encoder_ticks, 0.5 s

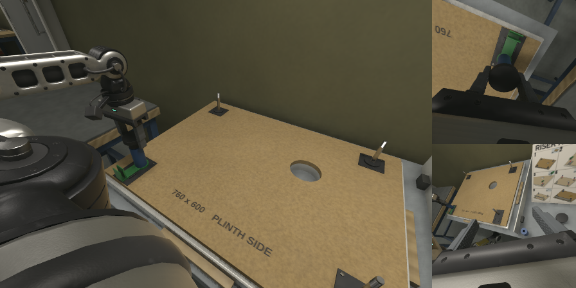R joints 91 108 -50 134 -45 66 0, 296 -258 1137, 52 62 -58, 63 -74 -22, 110. L joints 79 120 -83 112 -86 85 -167, 204 552 900, 1 0 -100, -37 93 0, 52. Torso joints 347. Base. Head 50 38. Camera 95 66 1233, 51 60 -62, 77 -64 0
3089,3279,1475,3569,1540,2801,2048,110,2945,3415,1107,3317,1073,3017,153,52,347,0,0,2048,2617,2481

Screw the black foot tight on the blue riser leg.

3089,3279,1474,3569,1540,2801,2047,110,2929,3412,1117,3319,1075,3017,316,63,347,0,0,2048,2616,2481
